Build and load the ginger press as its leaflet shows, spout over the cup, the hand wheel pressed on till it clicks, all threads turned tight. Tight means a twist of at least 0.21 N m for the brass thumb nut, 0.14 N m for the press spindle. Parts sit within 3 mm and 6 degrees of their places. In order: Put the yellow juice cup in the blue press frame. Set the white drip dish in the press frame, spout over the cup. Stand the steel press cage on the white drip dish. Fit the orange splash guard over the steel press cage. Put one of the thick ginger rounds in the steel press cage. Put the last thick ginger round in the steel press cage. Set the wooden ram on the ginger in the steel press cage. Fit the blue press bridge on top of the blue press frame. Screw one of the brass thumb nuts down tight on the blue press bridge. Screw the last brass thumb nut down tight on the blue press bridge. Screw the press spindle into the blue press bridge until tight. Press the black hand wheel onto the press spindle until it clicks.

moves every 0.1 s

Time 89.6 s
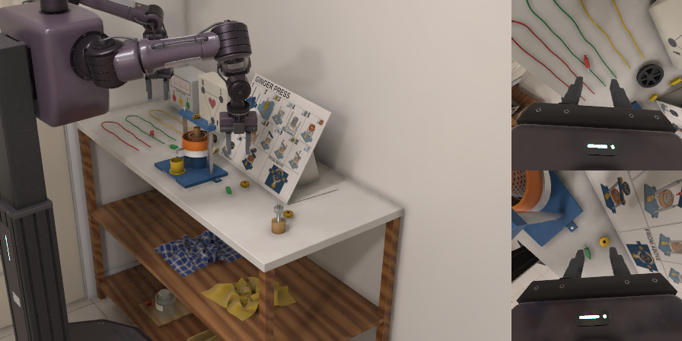C527 R486739751499600506600501505045e482631682 L412729851500600500598500482048e347629832

R514540495494508499500e497523527
R508532497497504499500e498522518
R503519499499502500500
R500508498
hold
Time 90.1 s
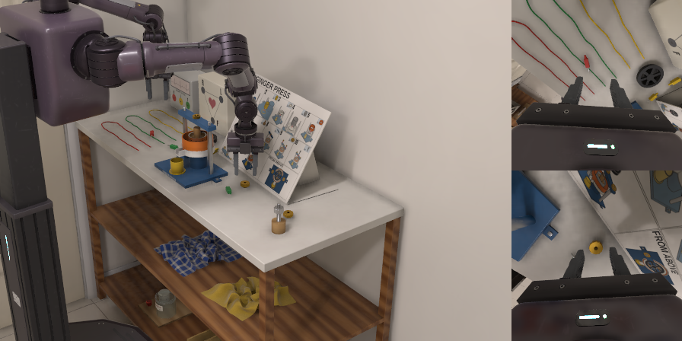C527 R490754750499600500600501497045e481639690 L412729851500600500598500482048e347629832

hold
hold
hold
R499510499500500499500
R498520498
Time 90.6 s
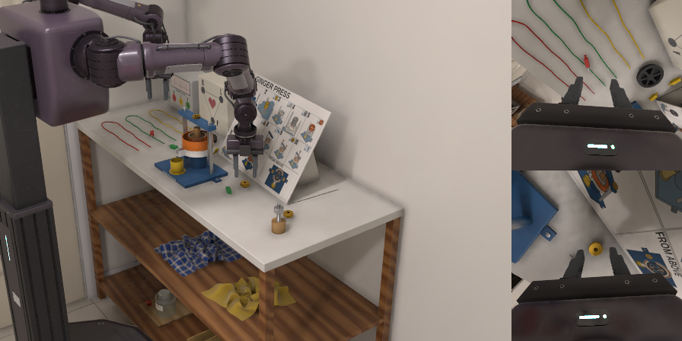C527 R490757750500600500600500497045e481640691 L412729851500600500598500482048e347629832

R497522498
R499517498e498519501
R500510498
hold
hold
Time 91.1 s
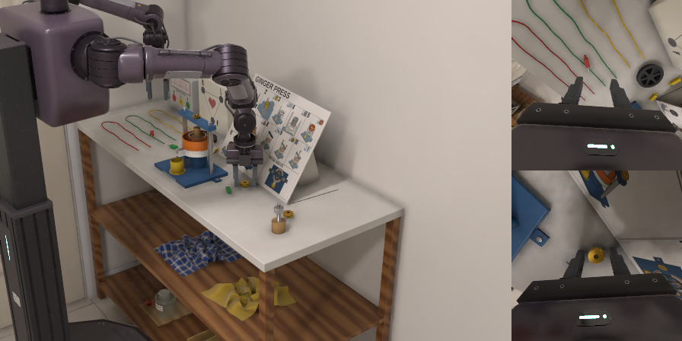C527 R490763750500600500600500497045e480647691 L412729851500600500598500482048e347629832

R499499499500501500460
R499499499500501500460
R499499499500500500460
hold
hold
hold
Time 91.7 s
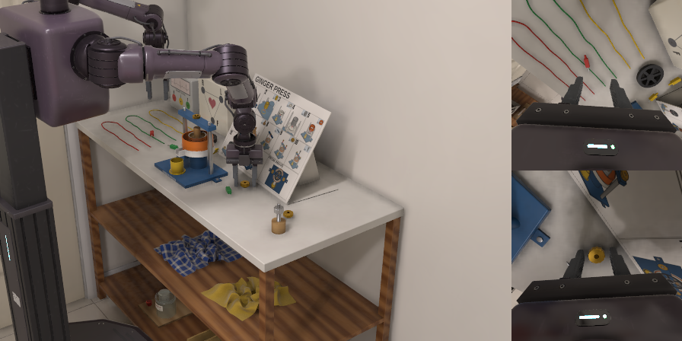C527 R490763750500600500600500496040e480647691 L412729851500600500598500482048e347629832

R499500499500500500461
hold
hold
hold
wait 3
R499485499
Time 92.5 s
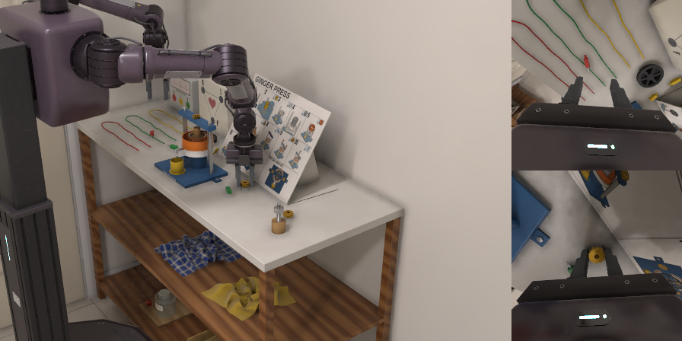C527 R490763749500600500600500496029e480647691 L412729851500600500598500482048e347629832

R499470500501499500500
R498457502501498500500
R495452503500496500500
R493450508499493500500
R490453513499489500500
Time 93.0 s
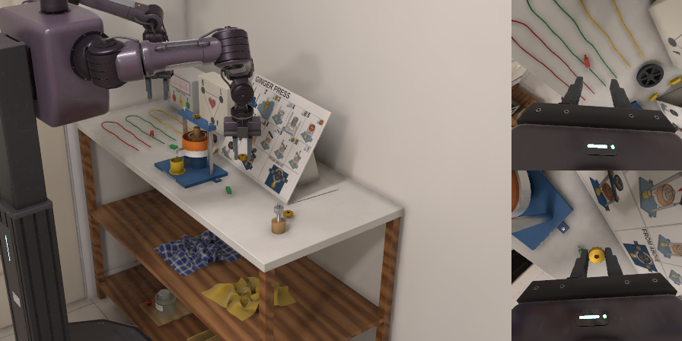C527 R488739753500600500600500505029e482635687 L412729851500600500598500482048e347629832

R486455520500485500500
R483459523500481500500
R480463527500478500500
R478466530500476500500
R475469531500473500500e483479532
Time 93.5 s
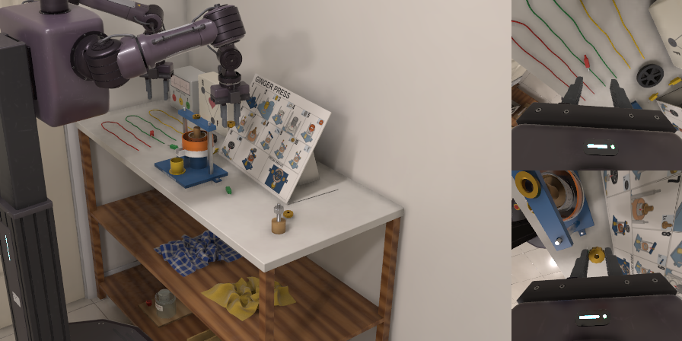C527 R478718768500600501590500544029e477623696 L412729851500600500598500482048e347629832

R472472531500471500500
R469476531500469500500
R465482530500467500500
R462490529500465500500
R460497528500464500500
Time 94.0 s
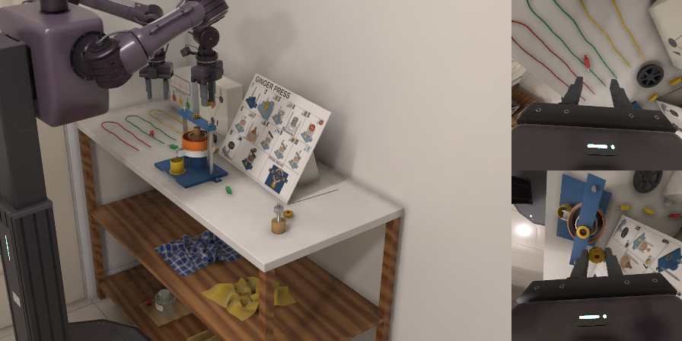C527 R459709785500600500546500589029e466614713 L412729852500600500598500482048e347629832

R459503526501464500500
R460506524501464500500
R466506520500469500500
R473504516500477500500
R485502508501487500500
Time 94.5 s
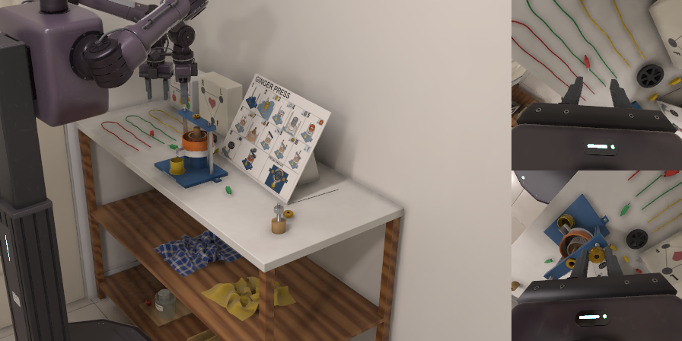C527 R440711798500600500492500600029e452613727 L412729852500600500598500482048e347629832

hold
hold
hold
hold
R499505498
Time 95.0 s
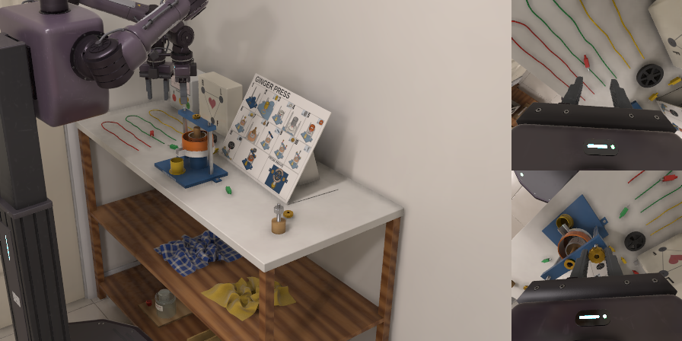C527 R441712798500600501491499600029e452613727 L412729851500600500598500482048e347629831

R499510497
R500510497
R501508498
R500507498
R500506498500504500500
